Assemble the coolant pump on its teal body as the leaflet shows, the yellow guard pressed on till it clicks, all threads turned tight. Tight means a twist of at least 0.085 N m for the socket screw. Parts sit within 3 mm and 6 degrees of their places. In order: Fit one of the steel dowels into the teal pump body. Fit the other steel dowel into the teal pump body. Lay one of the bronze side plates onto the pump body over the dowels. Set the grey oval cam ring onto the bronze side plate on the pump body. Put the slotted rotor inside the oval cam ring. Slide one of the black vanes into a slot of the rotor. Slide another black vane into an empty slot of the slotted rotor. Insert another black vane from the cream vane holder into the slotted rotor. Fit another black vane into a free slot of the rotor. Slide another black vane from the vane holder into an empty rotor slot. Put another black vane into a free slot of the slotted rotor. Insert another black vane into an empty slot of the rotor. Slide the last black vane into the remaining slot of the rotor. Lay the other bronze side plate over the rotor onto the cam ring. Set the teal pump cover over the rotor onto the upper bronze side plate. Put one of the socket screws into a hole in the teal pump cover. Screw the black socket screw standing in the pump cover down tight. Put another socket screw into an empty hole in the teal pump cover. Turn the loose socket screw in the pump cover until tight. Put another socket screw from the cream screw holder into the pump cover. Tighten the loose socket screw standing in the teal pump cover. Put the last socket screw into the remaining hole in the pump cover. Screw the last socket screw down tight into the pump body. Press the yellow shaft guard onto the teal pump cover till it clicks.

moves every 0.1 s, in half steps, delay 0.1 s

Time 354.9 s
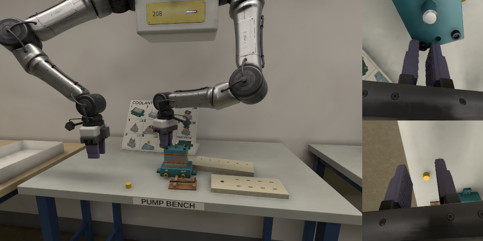C512 R423568410500600500504500600034e363467420 L484569439500600501438501422013e555506398

L518500500
L492500527
L470498538
L467498525
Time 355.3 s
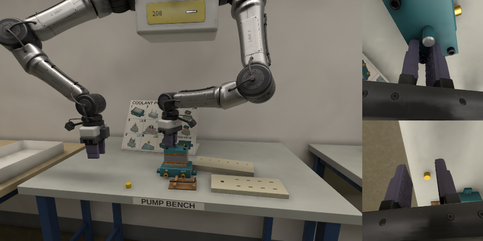C512 R423568409500600500504500600034e363467420 L486569439500600499438499422013e554507400

L482500500
L508500473
L530500462
L533500475
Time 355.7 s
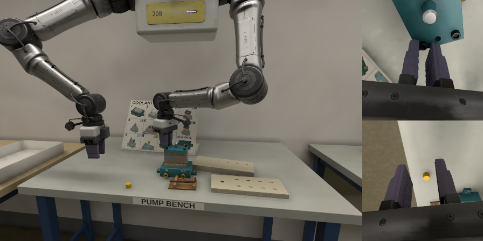C512 R423568410500600500504500600034e363467420 L484568439500600501438501422013e555506398

L520500501
L494500527
L470500538e462510520
L467500525
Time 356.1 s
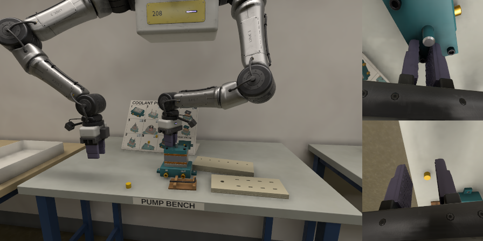C512 R423568409500600500504500600034e363467420 L486568439500600499438499422013e554507400

L480500499
L508500473
L530500462
L533500475
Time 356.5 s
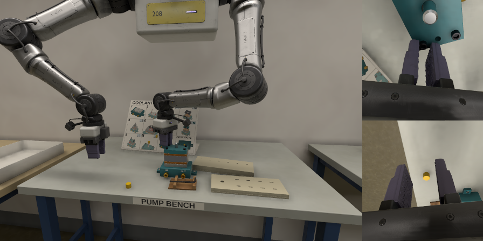C512 R423568410500600500504500600034e363467420 L484569439500600501438501422013e555506398

L521500499
L492500527
L470500538
L467500525
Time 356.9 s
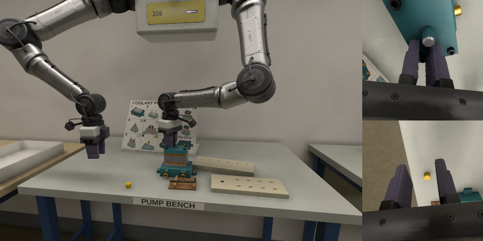C512 R423568409500600500504500600034e363467420 L486569439500600499438499422013e554507400

L480500499
L508500473
L529500464
L533500475
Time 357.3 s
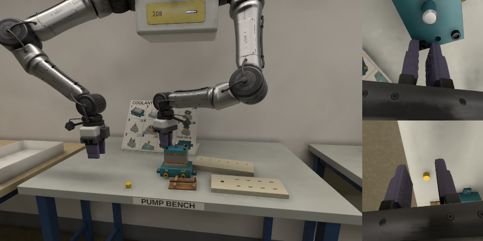C512 R423568410500600500504500600034e363467420 L484569439500600501438501422013e555506398

L520500501
L492500527
L473500537
L476498525
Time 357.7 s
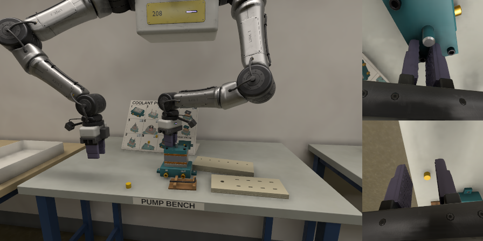C512 R423568409500600500504500600034e363467420 L486569439500600499438499422013e554507400

L491500504
L501500494
hold
hold
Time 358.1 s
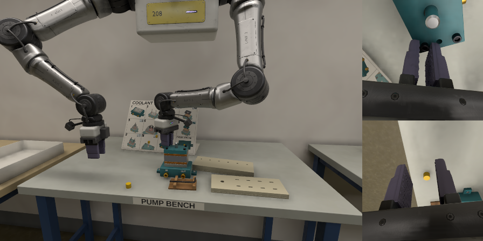C512 R423568409500600500504500600034e363467420 L484569440500600500438500422013e553507400

hold
L508500494500514500500e496492481
L513500489500530500500
L509500490500538500500
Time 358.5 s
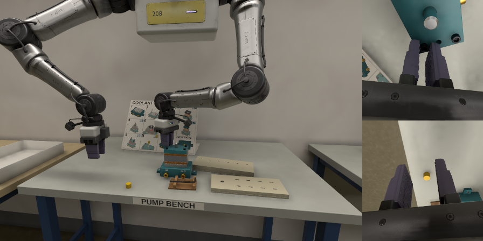C512 R423568410500600500504500600034e363467420 L485569440500600500432500426013e553505397

L504500499500538500500
L500500500500524500500
hold
hold
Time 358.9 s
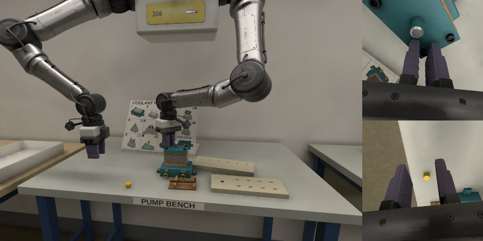C512 R423568409500600500504500600034e363467420 L485569439500600500418500443013e551504393

L500500502500500500487
hold
hold
hold
hold
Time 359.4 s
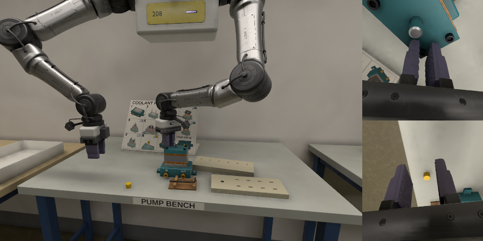C512 R423568409500600500504500600034e363467420 L485569439500600500418500443008e551504394

hold
L500500500500506500500
L500500500500532500500
L500500500500562500500
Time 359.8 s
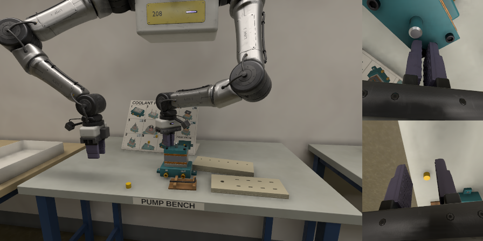C512 R423568409500600500504500600034e363467420 L485569439500600500415500447007e549503392

L500500500500576500500
L500500500500578500500e464476469
L500500500500578500500e481488485
L500500500500572500510e495496497
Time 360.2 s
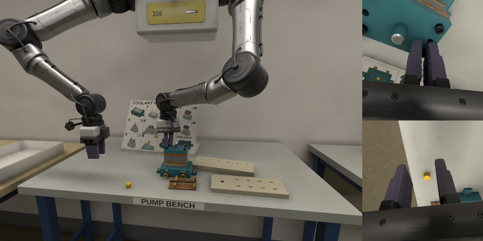C512 R423568409500600500504500600034e363467420 L485569439500600500400500500007e543498386

L500500500500546500500
hold
hold
hold
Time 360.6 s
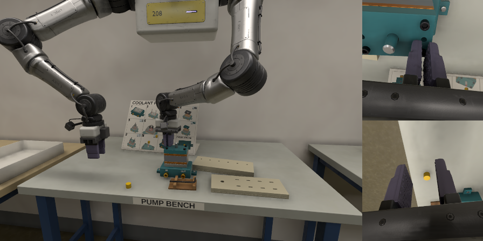C512 R423568409500600500504500600034e363467420 L485569439500600500404500527010e542498385

hold
hold
hold
L500500500500460500495
L500500500500420500500
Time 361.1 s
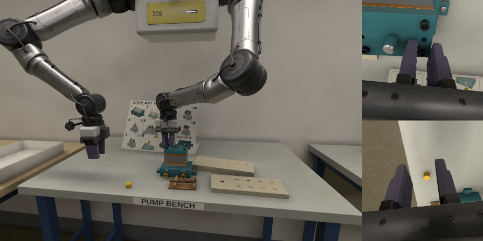C512 R423568409500600500504500600034e363467420 L485569439500600500403500524017e544499387

L501500502500406500500
L500500500498404500500
L500500500498404500500
L500502500500410500500
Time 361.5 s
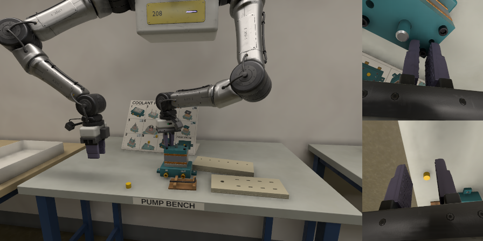C512 R423568409500600500504500600034e363467420 L485568439500600500411500455012e555506399

L500502500500434500500
L498500500500462500500
L490498506500482502500
L483500512
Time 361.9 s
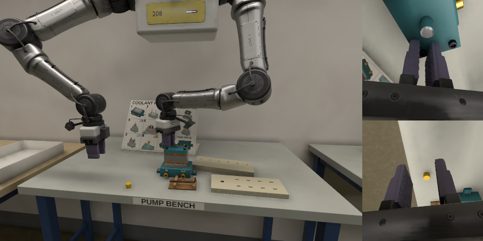C512 R423568409500600500504500600034e363467420 L485569439500600501437501422012e558509406

L482500508
L486498497
L511500478
L529500466
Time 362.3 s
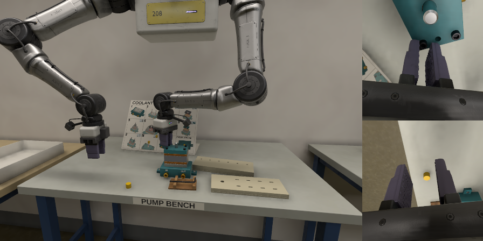C512 R423568410500600500504500600034e363467420 L482568441500600501438500421013e557509407

L532500477
L523500499
L494500525
L473500537
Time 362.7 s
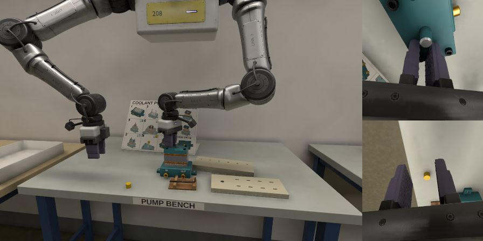C512 R423568409500600500504500600034e363467420 L487569438499600500438499421013e561509406

L473500526
L488500507
L499500496
hold
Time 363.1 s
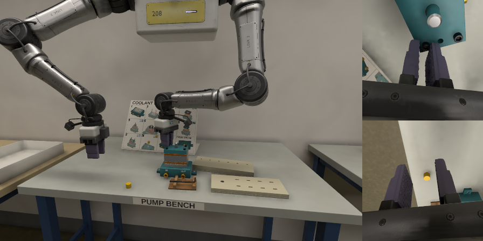C512 R423568409500600500504500600034e363467420 L484569441500600500438500421012e557509408

hold
hold
L508500494500512500500
L513500489500522500488
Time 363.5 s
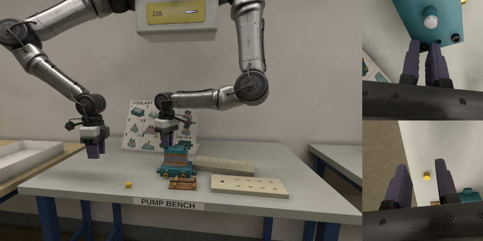C512 R423568409500600500504500600034e363467420 L484569440499600500437500422012e558509406

L510500492500516500500
L504500499
hold
hold
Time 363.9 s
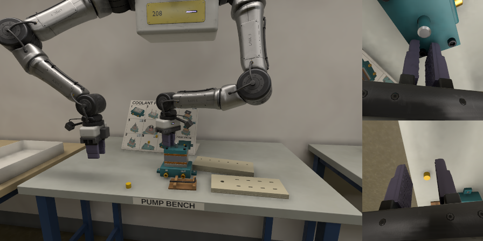C512 R423568409500600500504500600034e363467420 L485568439499600500430500428008e558508404

hold
L500500500499506498500e492498490
L500500500499532498500e482490473
L500500500500562500500
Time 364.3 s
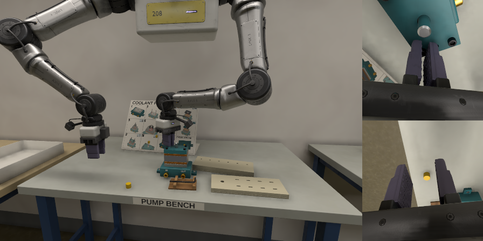C512 R423568409500600500504500600034e363467420 L485568439500600500427500432007e556508402

L500500500502576500500
L500500498500580500500
L500500498500580500500
L500500498500574500510
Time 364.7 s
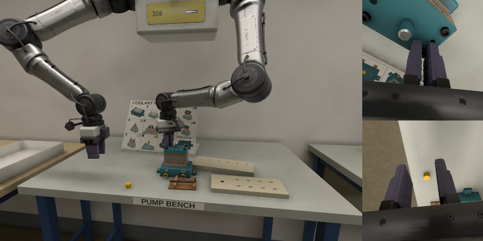C512 R423568409500600500504500600034e363467420 L485569439500600500402500480008e549503392

L500500500500548500500
hold
L500500500
hold
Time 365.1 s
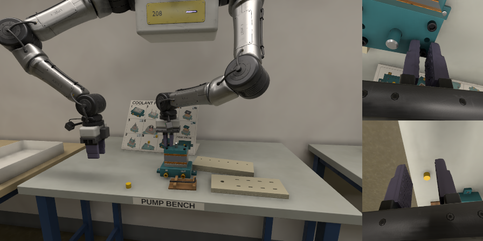C512 R423568409500600500504500600034e363467420 L485569439500600500400500508018e546500389

hold
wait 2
R517502498 L500488500
R536508496 L500474500
R557526493 L509454498
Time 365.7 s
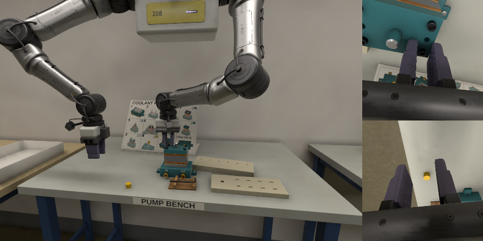C512 R425568409500600500504500600034e365469418 L485567439500600500400500508018e546500388

R565544493 L521438497
R570554492 L551436494e533480467
R570556492 L576446491
R565556493 L593466487
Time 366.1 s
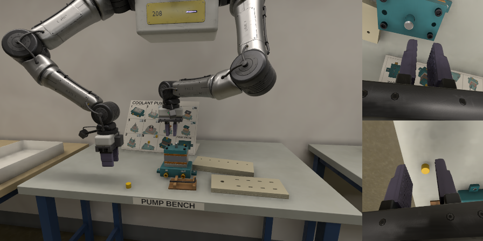C512 R439578407500600500504500600034e378481413 L493554438500600500400500508018e554496382

R557554495 L601484489
R538546497e550532489 L603496490e616484505
R521536497 L604500488e636486526
R511520498 L604502488e646482543
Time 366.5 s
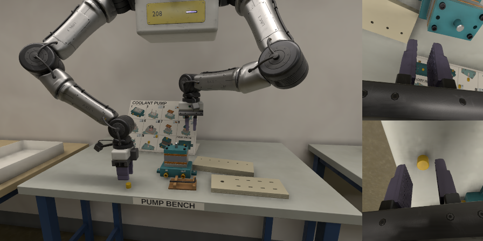C512 R450589406500600500504500600034e389489411 L514551435500600500400500508018e578492382

L604502488e643470548
L606502488e637456553
L602502487e623444546
L603502490e616434550
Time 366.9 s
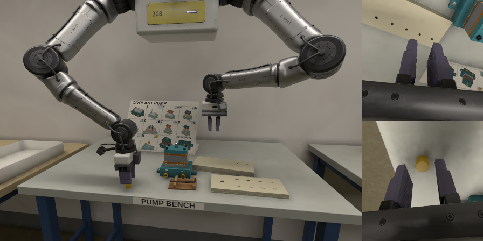C512 R450590406500600500504500600034e389490411 L537551432500600500400500508018e607483392

L604502488e605426550
L601506489e596424556
L593510487e577430549
L572516492
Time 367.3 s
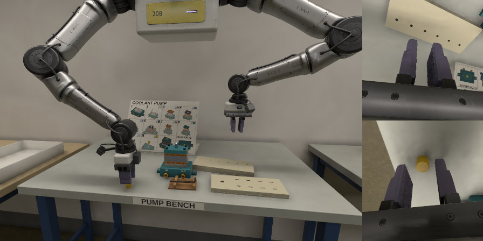C512 R450590406500600500504500600034e389490411 L558552430500600500400500508018e628467403

L547520493
L521514497
hold
hold
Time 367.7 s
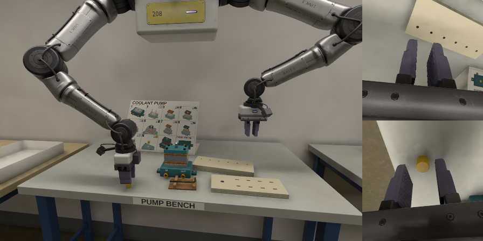C512 R450590406500600500504500600034e389490411 L567555429500600500400500508018e631463405

hold
R500518500
R500534500
R501530502
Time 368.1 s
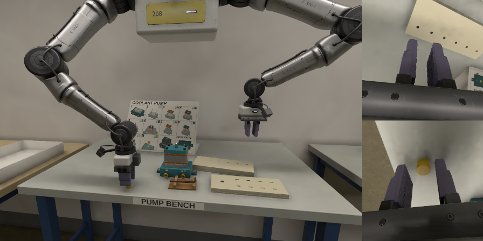C512 R450594406500600500504500600034e391491411 L567555429500600500400500508018e631464405

R502518500
R500508500
hold
hold
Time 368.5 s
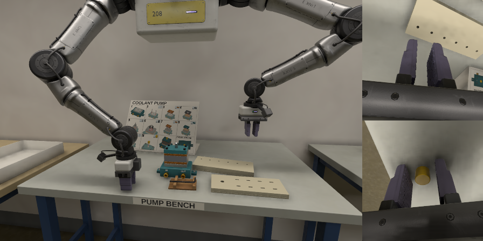C512 R450596406500600500504500600034e393492412 L567555429500600500400500508018e631464405

R500500500500500500466
hold
hold
hold
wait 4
